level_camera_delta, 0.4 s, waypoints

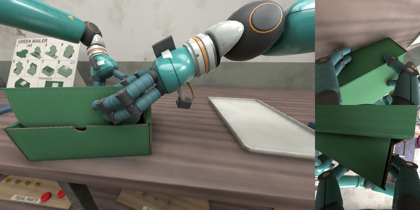R -82 70 186, -91 42 1, 6 15 -99, 65, tips 0 -43 146, 12 40 147, -12 39 147. L -128 131 309, 39 82 -42, 89 -46 -7, 79, tips 0 48 146, 12 -47 147, -12 -47 147. Base. Head 0 25. Camera 182, 0 42 91, 100 0 0

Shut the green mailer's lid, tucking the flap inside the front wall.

R501502501500500499481t500513499i500494500m500493499 L500500500500500500501t500500500i500500500m500500500 B500500500
